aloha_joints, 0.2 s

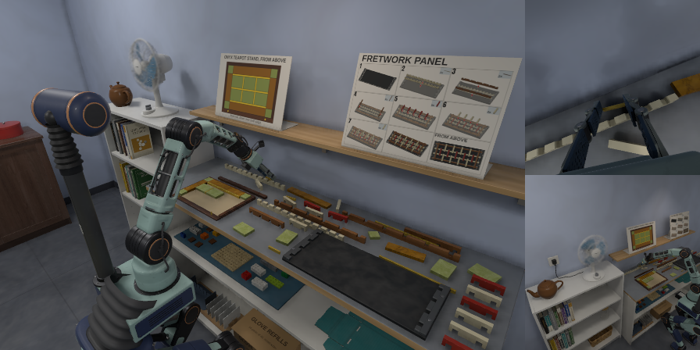R joints -5 29 15 91 -48 30 -120, 713 117 25, 64 -9 -76, -14 -99 0, 49. Torso joints 118. Base. Camera -298 -830 694, 64 63 -43, 68 -73 -4
[-0.086, 0.509, 0.259, 1.595, -0.839, 0.526, -2.102, 0.35, 0.118, 0.000, 0.000, 0.000]

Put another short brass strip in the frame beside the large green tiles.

[-0.064, 0.491, 0.289, 1.569, -0.802, 0.566, -2.151, 0.28, 0.118, 0.000, 0.000, 0.000]
